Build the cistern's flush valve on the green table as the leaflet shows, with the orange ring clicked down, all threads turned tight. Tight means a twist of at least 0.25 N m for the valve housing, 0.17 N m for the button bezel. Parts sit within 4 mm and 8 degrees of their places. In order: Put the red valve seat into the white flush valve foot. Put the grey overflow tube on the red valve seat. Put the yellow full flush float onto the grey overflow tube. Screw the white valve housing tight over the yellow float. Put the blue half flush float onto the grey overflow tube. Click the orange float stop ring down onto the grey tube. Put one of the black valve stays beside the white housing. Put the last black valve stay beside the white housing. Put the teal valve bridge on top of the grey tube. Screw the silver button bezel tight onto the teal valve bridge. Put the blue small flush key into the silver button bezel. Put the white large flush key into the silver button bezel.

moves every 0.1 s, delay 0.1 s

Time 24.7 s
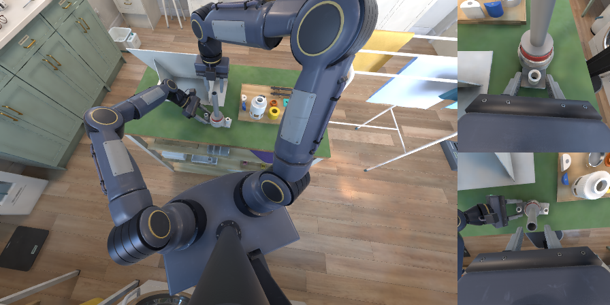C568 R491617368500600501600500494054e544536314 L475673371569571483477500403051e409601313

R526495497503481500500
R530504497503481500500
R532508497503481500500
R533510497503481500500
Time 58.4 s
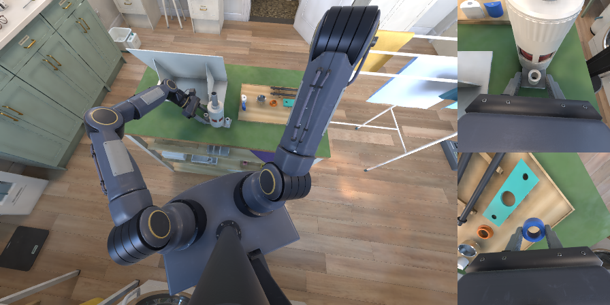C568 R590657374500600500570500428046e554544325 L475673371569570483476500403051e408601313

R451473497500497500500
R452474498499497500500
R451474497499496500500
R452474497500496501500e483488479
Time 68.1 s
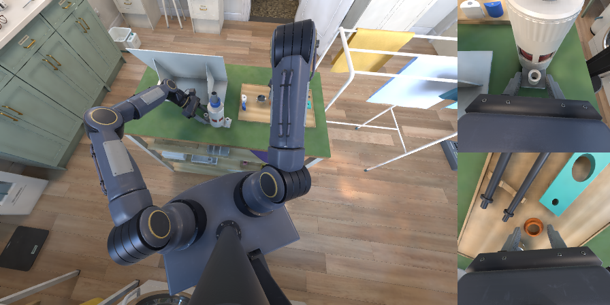C568 R565671396500600500558500419056e540561342 L475673371569571483476500403051e408601313

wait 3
R500499499500500500460
R499499499500500500460
R499499499500500500460
hold
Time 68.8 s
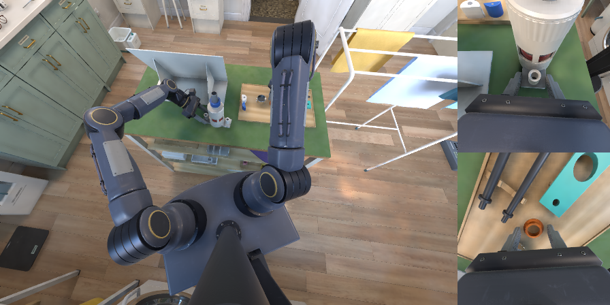C568 R565671396500600500558500419047e540561342 L475673371569571483476500403051e408601313

R500499499500500500460
hold
R499492499500499500500
R496479498
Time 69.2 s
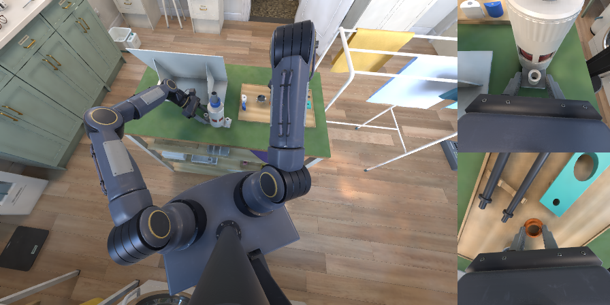C568 R565671396500600500558500419034e540560342 L475673371569571483476500403051e408601313

R486468494500497500500
R472465489500495500500
R462464486500494499500
R458464485500494499500
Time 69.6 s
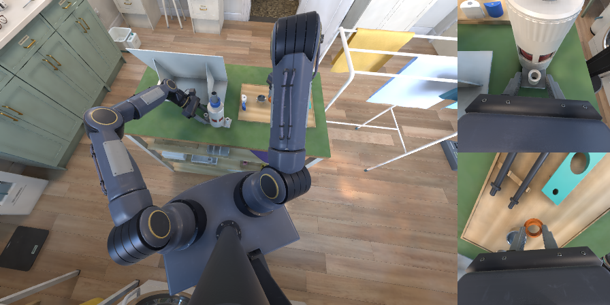C568 R557658394500600500562500422034e536550333 L475673371569571483476500403051e408601313

R457465484499494500500
R457465484499494500500e483481473
R457466485500493500500e484483473
R455465484500493500500
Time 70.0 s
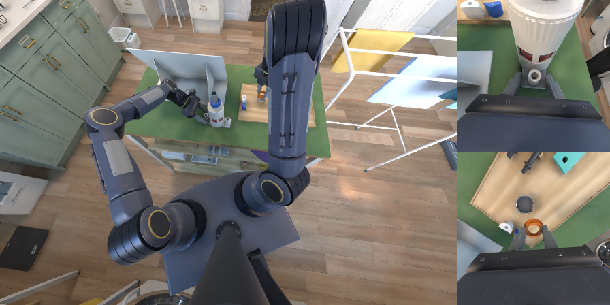C568 R540644387501600500569500428034e529541320 L475673371569571483476500403051e409601313

R457465484499494500500
R457465484499494500500
R457465485500493501500
R457465485500493501500
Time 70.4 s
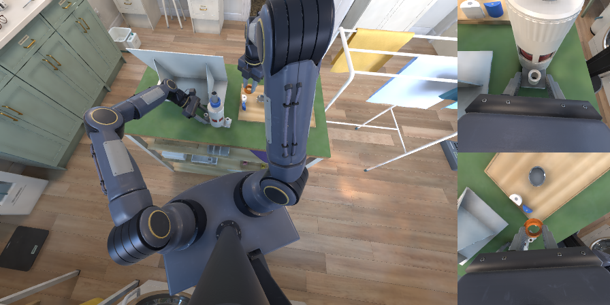C568 R521629381501600500576499435034e526535309 L475673371569571483476500403051e409601313

R457465484500493500500
R456465484500493500500
R458466484500494500500
R460468485499494500500
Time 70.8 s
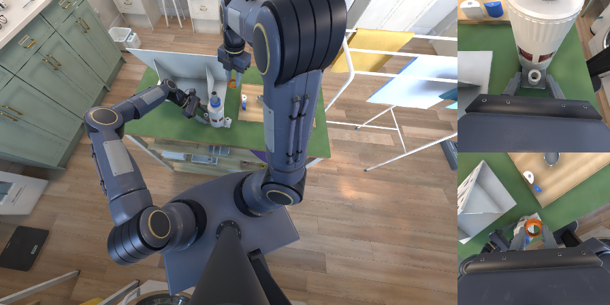C568 R503614375500600500582500443034e524533302 L475673371569571483476500403051e409601313

R465475487499495500500
R474488491500496500500e487502496
R484500494500497500500
R494508496500498501500
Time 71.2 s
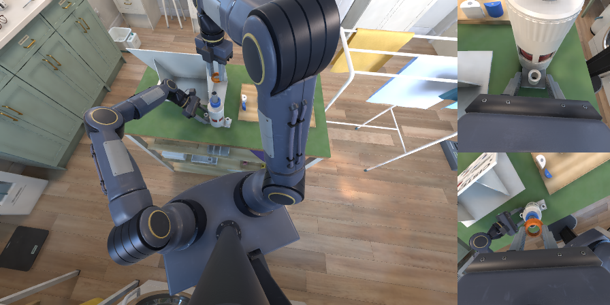C568 R490606371501600500586499449034e519533299 L475673371569571483477500403051e409601314

R499509498
R501505499
hold
hold
